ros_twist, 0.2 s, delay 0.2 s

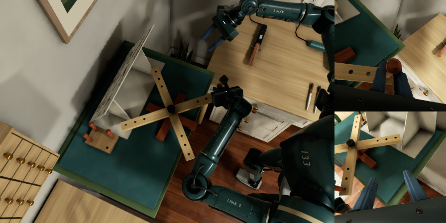R 568 -279 217, 43 61 -67, 82 -57 0, 51. L 443 -141 154, 50 -50 -71, -72 -70 -1, 15. Base. Camera 374 374 1117, 19 -32 -93, -87 -49 -2

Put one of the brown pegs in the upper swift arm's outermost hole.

right_twist: {linear: {x: 0.000, y: 0.000, z: 0.000}, angular: {x: 0.00, y: 0.00, z: 0.00}}
right_gripper: {position: 0.051}
left_twist: {linear: {x: -0.001, y: 0.006, z: -0.004}, angular: {x: 0.00, y: 0.00, z: 0.00}}
left_gripper: {position: 0.000}
cmd_vel: {linear: {x: 0.000, y: 0.000}, angular: {z: 0.00}}
